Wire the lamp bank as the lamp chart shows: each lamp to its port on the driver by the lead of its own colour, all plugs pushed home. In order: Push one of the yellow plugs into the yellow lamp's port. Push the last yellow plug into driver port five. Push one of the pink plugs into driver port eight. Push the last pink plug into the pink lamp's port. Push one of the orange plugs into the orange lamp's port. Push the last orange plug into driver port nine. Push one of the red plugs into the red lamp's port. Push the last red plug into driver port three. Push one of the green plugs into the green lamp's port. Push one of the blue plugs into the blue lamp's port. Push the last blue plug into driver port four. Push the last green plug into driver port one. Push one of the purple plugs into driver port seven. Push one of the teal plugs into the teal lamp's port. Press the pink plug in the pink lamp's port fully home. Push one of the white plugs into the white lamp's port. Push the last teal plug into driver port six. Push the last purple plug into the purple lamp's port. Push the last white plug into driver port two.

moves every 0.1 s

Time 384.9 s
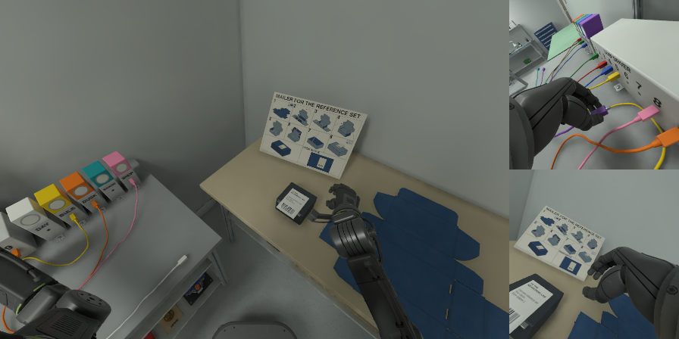C548 R556625334498585552548455575021t513522604i520556606m505557605r492534556l482533550e575626228 L319649278481597517564499577007t512471604i520452605m505450605r492464547l482465543e412618258 E500548

Li499509497m500507497
Li498508497
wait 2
L501499498
hold
L501498498
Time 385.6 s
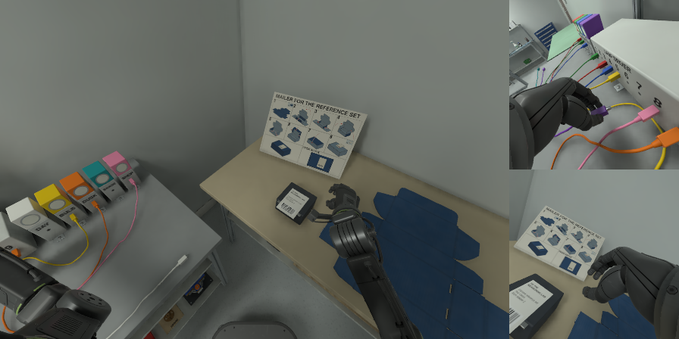C548 R556625334498585552548455575021t513522604i520556606m505557605r492534556l482533550e575626229 L319649278480597517564499577008t511471604i520452605m505450605r492464547l482465543e412618258 E500548

hold
hold
L501499499
Lt503484494m499508496
hold
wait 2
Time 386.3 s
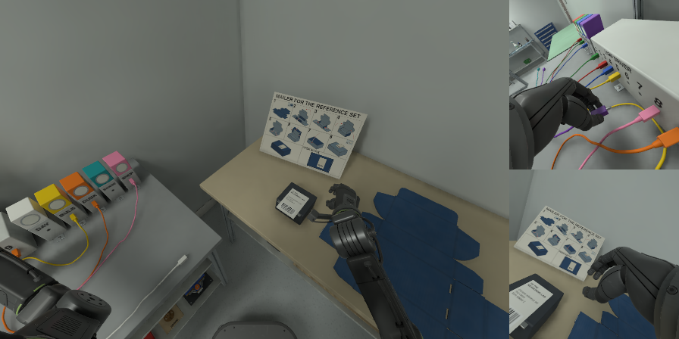C548 R556625334498585552548455575021t513522604i520556606m505557605r492534556l482533550e575626229 L319649278480597517564499577008t512472604i520452605m504450605r492464547l482465543e412618258 E500548

hold
hold
L493503505499496500500e494492513
L486507511499493500500e487483524
L480510517499491500500e481475531
L478509519499492500500t503481493i498510496m500508496e477471530
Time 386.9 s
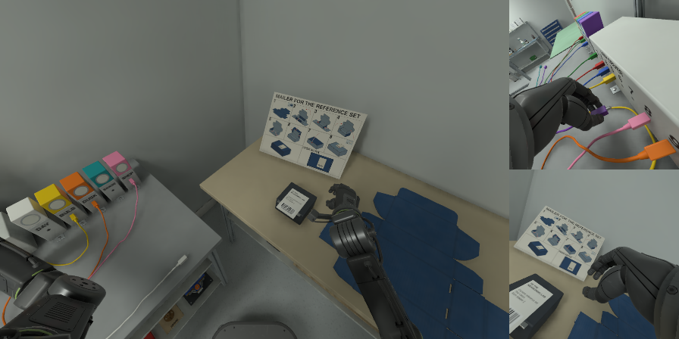C548 R556625334498585552548455575021t513522604i520556606m505557605r492534556l482533550e575626229 L314651281480597514558500581008t512472604i520452605m504450605r492464547l482465543e408614263 E500548

L480506518t503479492i498511496m500510496e477473522
L484502514t504477490i497513495m500511495
L489499510
L492498506
L495498504t503480492i498511495m499509495
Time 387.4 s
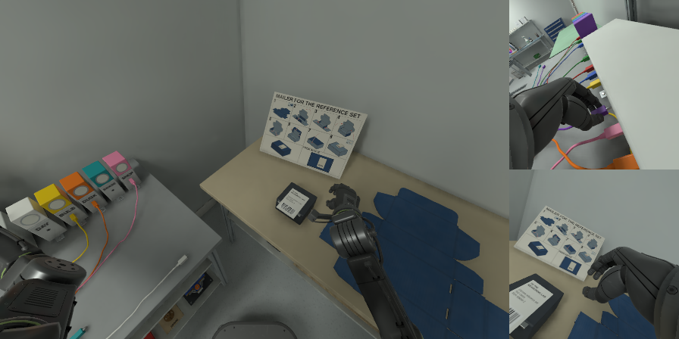C548 R556625334498585552548455575021t513522604i520556606m505557605r492534556l482533550e575626228 L308652287479597513556501583007t512471604i519452606m505451605r492464547l482465543e401605269 E500548

L496499504t502484494i499510496m500507496
L497499503
L497499502i499509497m500507497
Lt503483494m499508497
Lt504480493i498511496m499510496
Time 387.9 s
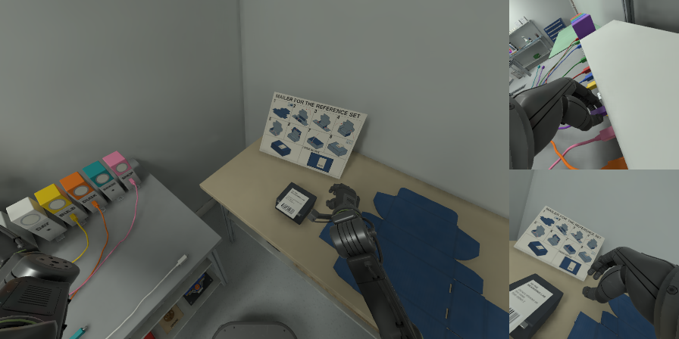C548 R556625334498585552548455575021t513522604i520556606m505557605r492534556l482533550e575626229 L307652288479597513556501583008t511471604i520452606m505450605r492464547l482465543e398603270 E500548

Lt505478491i498512495m499511495
L500500501t505477490i498513495
Lm500511494
Li497512495
hold
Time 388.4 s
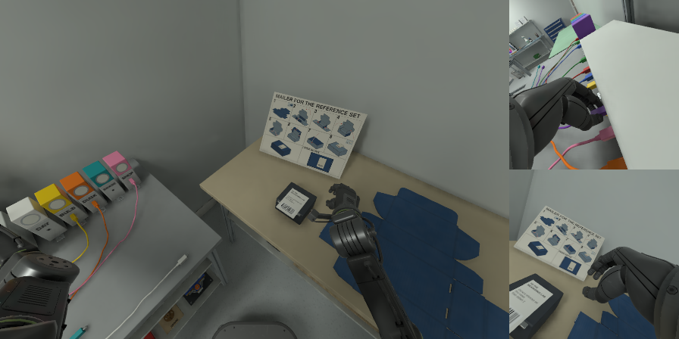C548 R556625334498585552548455575021t513522604i520556606m505557605r492534556l482533550e575626229 L307652288479597513556501583007t511471604i521452606m506450605r492464547l482465543e398603270 E500548

L500499502t507467482i495518491m499517491
L499500504t508462476i494522489m498520488
L498500505t509460475i495524488m499521488
L497500506501500500500t509461474i495524487
L497500506
